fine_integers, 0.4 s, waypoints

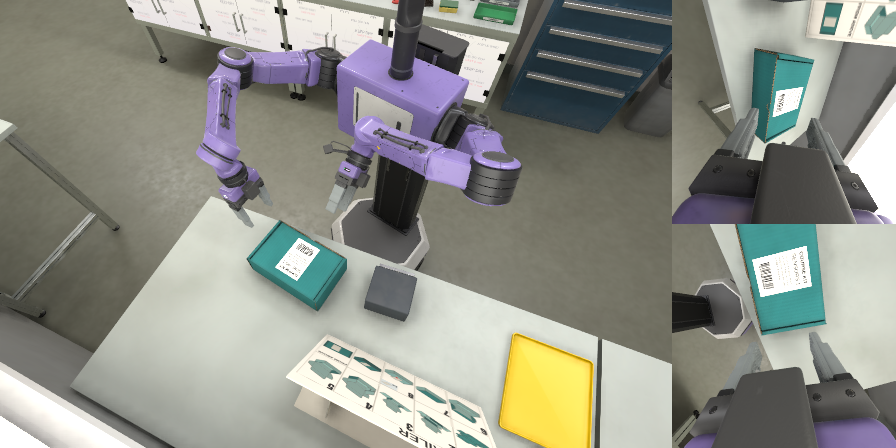R 560 -97 201, -2 26 -96, 100 9 0, 70. L 408 57 186, 74 6 -67, 66 6 75, 70. Base. Camera 804 389 958, -39 -34 -86, -62 78 -2
55992,-9702,20147,-19821,-21650,-2668,6965,40829,5677,18562,16564,18063,8077,7035,0,0,0

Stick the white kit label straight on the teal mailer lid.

56268,-11015,20747,-19802,-21706,-2551,6965,40835,5749,18565,16561,18070,8078,7035,-3,0,-2
